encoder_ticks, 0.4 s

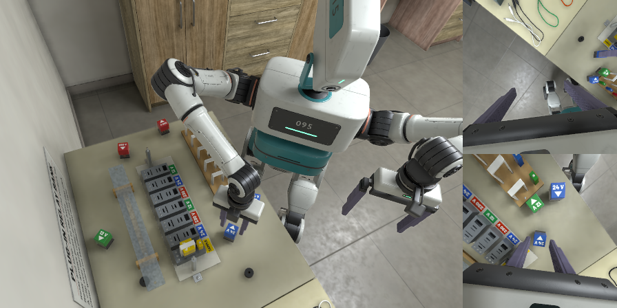R joints 128 24 -126 103 -58 67 -112, 433 -114 84, 0 0 -100, 10 99 0, 51. L joints 151 42 -121 100 -46 97 -131, 382 220 280, 0 0 -100, 0 -100 0, 128. Torso joints 216. Base. Camera 826 -85 952, -60 -10 -80, -30 95 10
3503,2320,612,3226,1385,2814,770,51,3764,2522,673,3191,1522,3153,561,128,216,0,0,2048

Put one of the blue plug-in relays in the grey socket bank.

3468,2314,595,3234,1349,2775,788,51,3764,2523,673,3191,1522,3154,561,128,216,0,0,2048
